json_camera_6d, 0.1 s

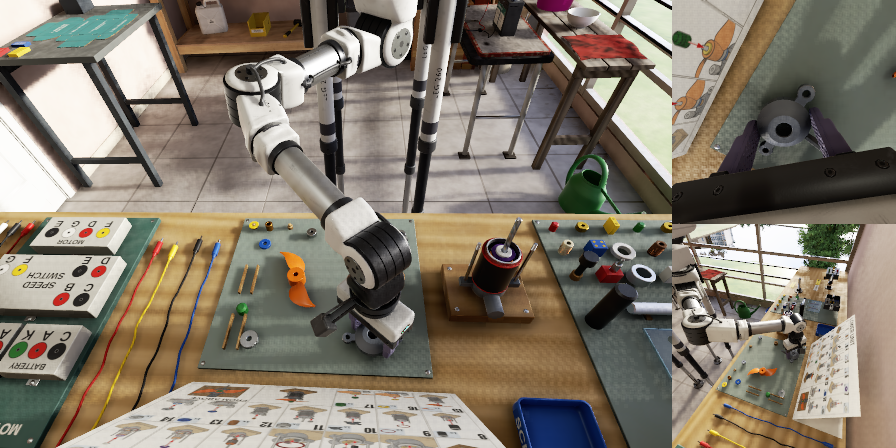R 61 188 585, 5 67 74, -70 -50 51, 59. Base. Camera 582, -6 -67 -74
{"arm": {"position": [0.061, 0.188, 0.585], "rotation": [-0.708, 0.547, -0.446, -0.704, -0.499, 0.506], "gripper": 0.059}, "base": [0.000, 0.000, 0.000]}

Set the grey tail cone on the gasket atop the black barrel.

{"arm": {"position": [0.062, 0.159, 0.555], "rotation": [-0.709, 0.547, -0.445, -0.703, -0.498, 0.507], "gripper": 0.054}, "base": [0.000, 0.000, 0.000]}
